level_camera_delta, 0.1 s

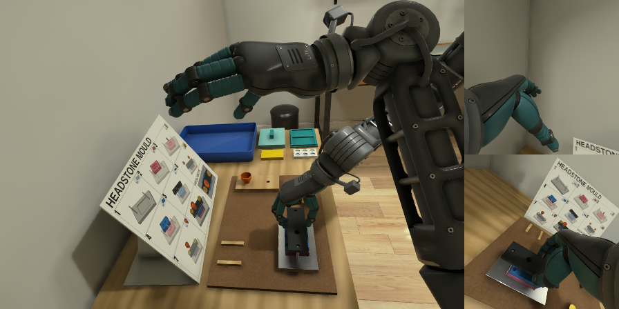R 90 530 501, -1 100 -2, -99 0 16, 38, tips 15 20 124, 24 73 125, 6 74 125, -10 43 56. L -45 139 351, -78 57 26, 61 57 56, 96, tips 15 12 123, 21 -106 124, 4 -106 125, -13 -107 122. Camera 1435, -7 53 84, 99 13 0

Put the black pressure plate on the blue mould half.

R500502500500500500485t502527492i498484496m500487496r500500500 L500500500
